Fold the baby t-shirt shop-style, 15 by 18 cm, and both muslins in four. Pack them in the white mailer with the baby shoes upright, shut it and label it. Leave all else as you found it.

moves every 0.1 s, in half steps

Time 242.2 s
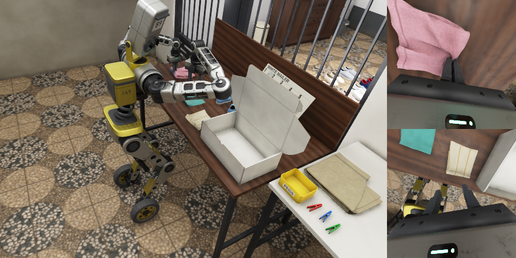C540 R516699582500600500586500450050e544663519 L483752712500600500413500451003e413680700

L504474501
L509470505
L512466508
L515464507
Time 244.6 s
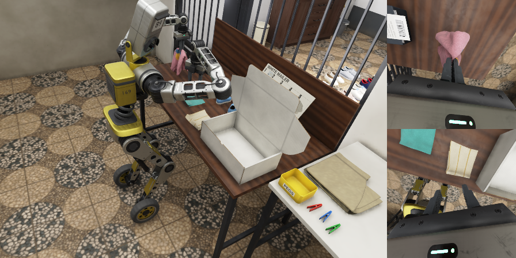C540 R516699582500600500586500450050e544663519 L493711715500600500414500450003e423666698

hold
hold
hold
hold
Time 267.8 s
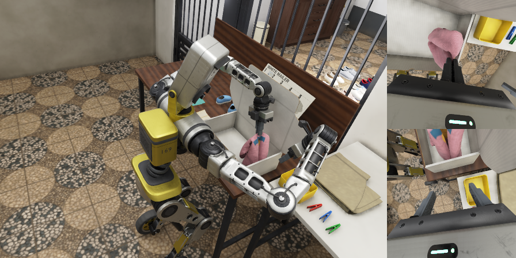C540 R614698449479591536587500550080e584679379 L592705491512597479549475416003e534644554

hold
hold
hold
hold
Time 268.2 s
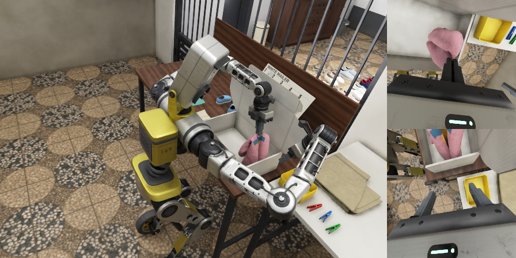C540 R614698449479591536587500550080e584679379 L592705491512597479549475416003e534644554

hold
hold
hold
hold
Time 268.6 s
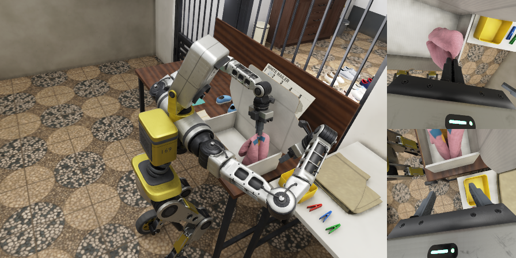C540 R614698449479591536587500550080e584679379 L592705491512597479549475416003e534644554

hold
hold
hold
hold
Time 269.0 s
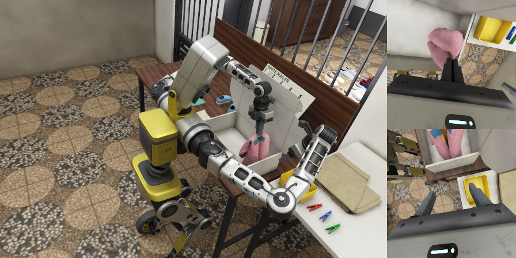C540 R614698449479591536587500550080e584679379 L592705491512597479549475416003e534644554

hold
hold
hold
hold
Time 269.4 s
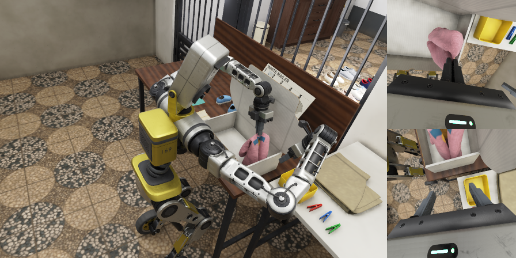C540 R614698449479591536587500550080e584679379 L592705491512597479549475416003e534644554

hold
L501512498
L504522495
L502528494e507506492
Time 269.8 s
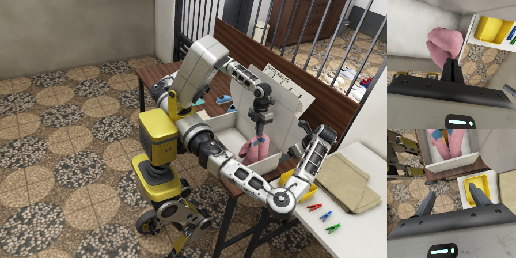C540 R614698449479591536587500550080e584679379 L592707491512597479549475416003e535646554

L501528496
L497524503
L494522510498500499500
L493522515497500497500
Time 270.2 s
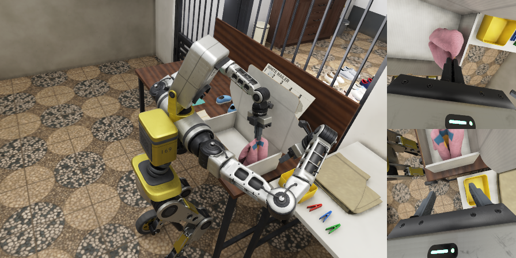C540 R614698449479591536587500550080e584679379 L592713492513597478549475416003e536647554

L491524516496500499500
L493522515
L493522515498500499500
L491524516497500497500
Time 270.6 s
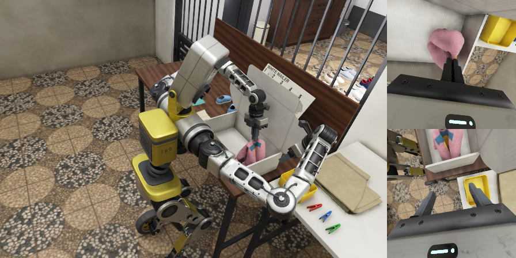C540 R614698449479591537587500550080e584679379 L590718495514596476548473417003e534649559

L490526518494500498500
L489526519e489504522
L489524519497500497500
L489524519495500496500
